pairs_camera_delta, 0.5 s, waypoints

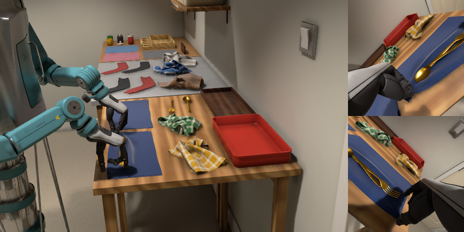R -184 150 1180, 3 93 36, 99 -7 11, 31, tips 7 16 126, 22 85 129, 5 39 96. L -214 52 1454, -7 93 36, -99 -2 -14, 0, tips 15 -39 125, 21 -50 125, 5 -48 125. Base. Camera 603, -3 -93 -37

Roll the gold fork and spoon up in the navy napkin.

R: position x=+0 y=+0 z=+0 grip=+43 thumb thumb_x=+6 thumb_y=-30 thumb_z=-4 index index_x=-6 index_y=+21 index_z=-5 middle middle_x=+0 middle_y=+5 middle_z=-22 | L: position x=+0 y=+0 z=+0 thumb thumb_x=+4 thumb_y=-35 thumb_z=-17 index index_x=-2 index_y=+22 index_z=-11 middle middle_x=+0 middle_y=+9 middle_z=-5
